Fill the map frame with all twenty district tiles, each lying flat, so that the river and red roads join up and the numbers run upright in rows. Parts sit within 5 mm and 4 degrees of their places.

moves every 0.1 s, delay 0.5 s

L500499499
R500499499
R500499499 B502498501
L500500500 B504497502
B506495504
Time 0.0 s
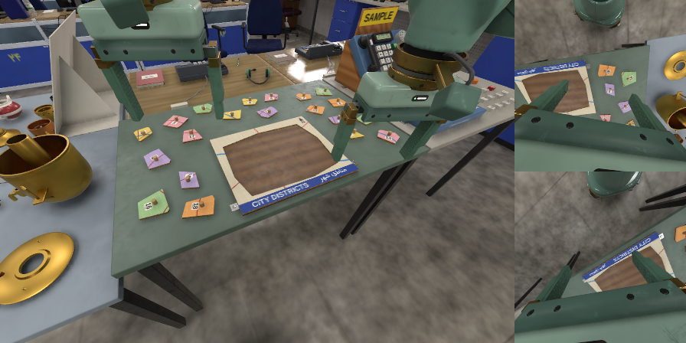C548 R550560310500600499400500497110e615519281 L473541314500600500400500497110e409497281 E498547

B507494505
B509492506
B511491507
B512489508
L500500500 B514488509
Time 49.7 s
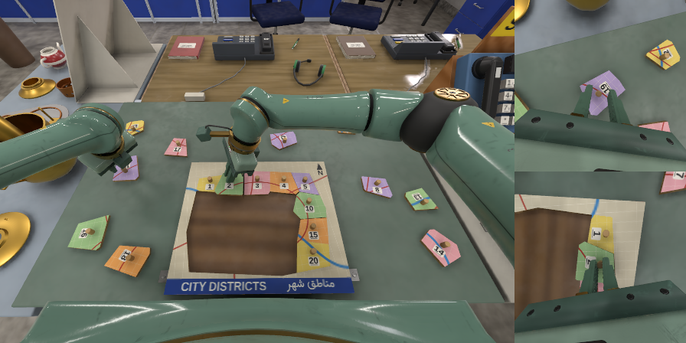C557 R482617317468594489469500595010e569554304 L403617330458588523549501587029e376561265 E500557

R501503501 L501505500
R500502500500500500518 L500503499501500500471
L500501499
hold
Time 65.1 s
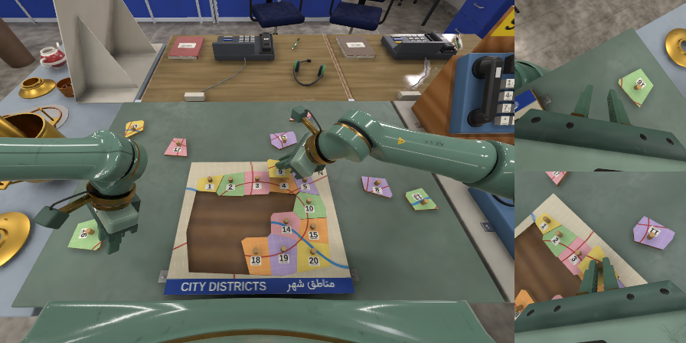C557 R517610319451582530552500585011e613565280 L417610277455582465439501580029e376544273 E500557

R500510494 L490509505501509501500
R500507497 L496507502
L499504501
R500501500
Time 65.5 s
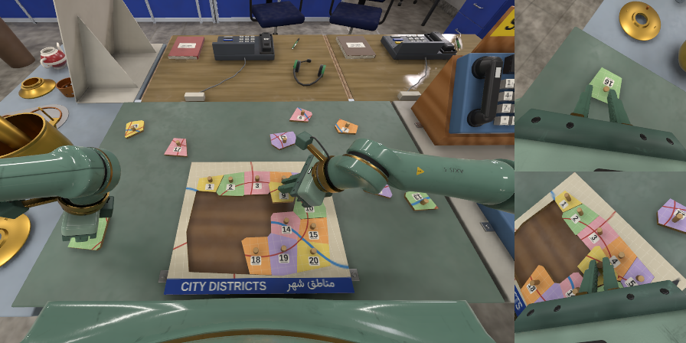C557 R517612307449582527547500588011e616566276 L402612283445582483472501596029e371546263 E500557

R500500500
hold
hold
L500502500
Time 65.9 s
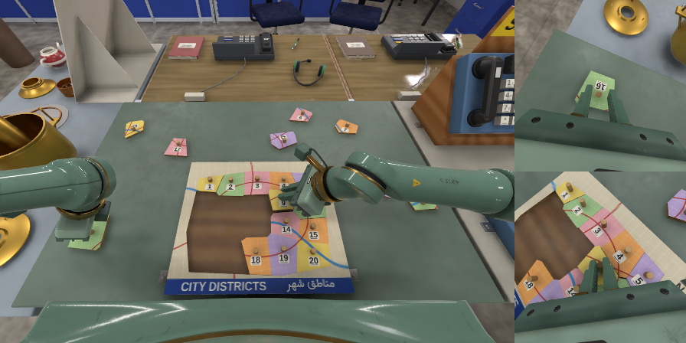C557 R517616305449582526546500589011e616568274 L399616285443581490482500598029e369548258 E500557

R500501500 L500504500
R500505500500499499500 L500506500499501500500
R501508499 L500507500
R502507500500500500500 L500507499
R502504500 L500506500
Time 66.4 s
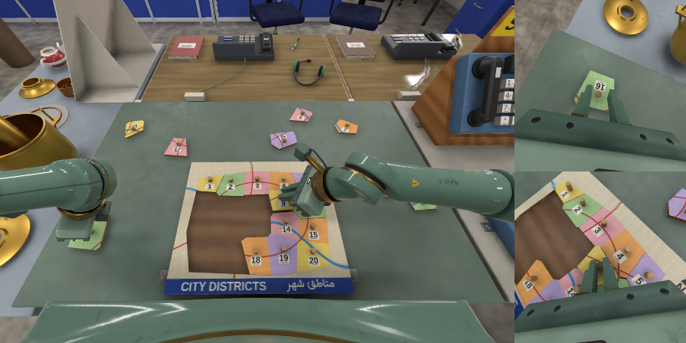C557 R517616305449582526546500589011e616569274 L399616285443581490482500598029e369548258 E500557

R501502500 L500505499
R501502500 L500504500
hold
hold
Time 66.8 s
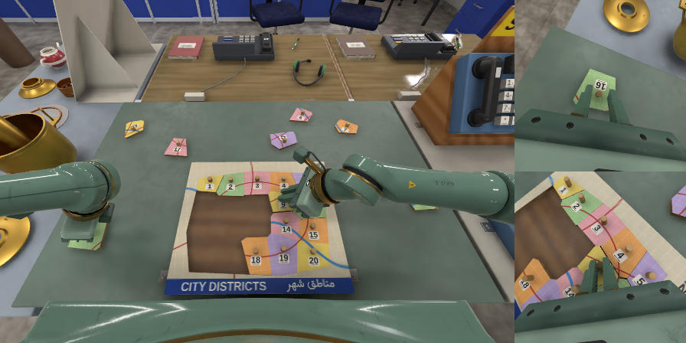C557 R518619305450582526546500589011e616569274 L399619285443581490483501599029e369549259 E500557

hold
hold
R500500499500500500518 L500499499501500500472
hold
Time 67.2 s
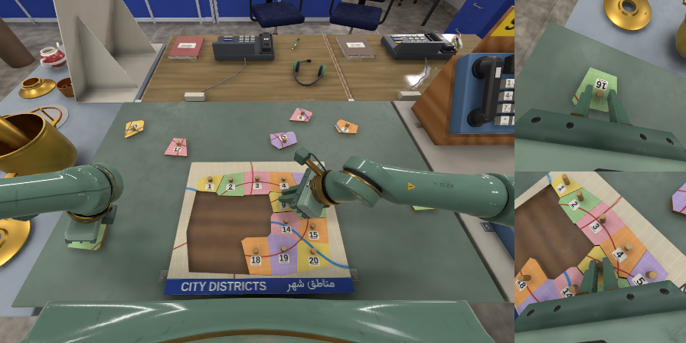C557 R518620305449582526546500589011e616570273 L398621285443581490483501599029e370551259 E500557

L500500500500500500500
R500499500
R500497500 L500498500
R500488500 L500489499
R502479500 L501480498500499500500
R509477500499502499500 L506477497500495501500
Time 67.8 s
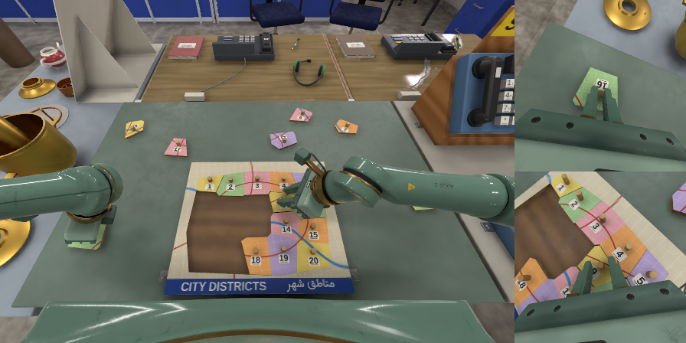C557 R518620305449582526546500589029e616570273 L398621285443581490483500599011e370551259 E500557

R519480500499504497500 L513478495500490501500
R535488501498506496500 L523484492499483500500
R548495502496508495500 L532491488499477500500
R557499502495509494500 L541495486499472501500
